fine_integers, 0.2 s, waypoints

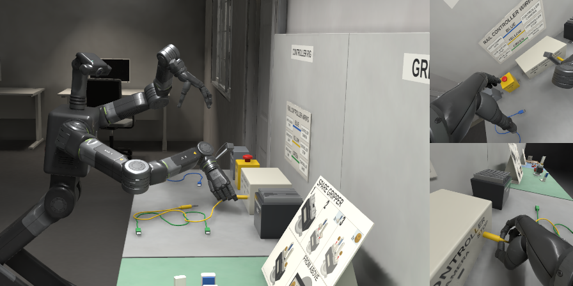R 641 -353 896, 52 -4 -85, 0 -100 5, 0, tips 18 38 105, 20 54 108, 7 45 63, -10 42 57, -22 42 51. L 502 -50 1210, 0 0 -100, -100 0 0, 96, tips 15 12 123, 21 -106 124, 4 -106 125, -13 -107 122, -28 -104 102. Base. Camera 386 -2471 1484, 8 98 -17, 100 -8 2
64135,-35277,89573,29798,265,8313,0,1804,3792,10529,2045,5374,10754,667,4489,6265,-991,4185,5651,-2200,4155,5114,50176,-5011,121033,22213,-22214,-1,9600,1507,1198,12309,2108,-10566,12424,399,-10619,12530,-1253,-10689,12155,-2813,-10438,10222,0,0,0

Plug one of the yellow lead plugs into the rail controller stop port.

64408,-35150,89893,29763,302,8419,0,1900,4751,10004,2127,4173,10153,667,4496,6243,-992,4275,5557,-2118,4035,5238,50205,-4993,121009,22215,-22212,-18,9600,1507,1198,12309,2108,-10566,12424,399,-10619,12530,-1253,-10689,12155,-2813,-10438,10222,-55,-1,-11
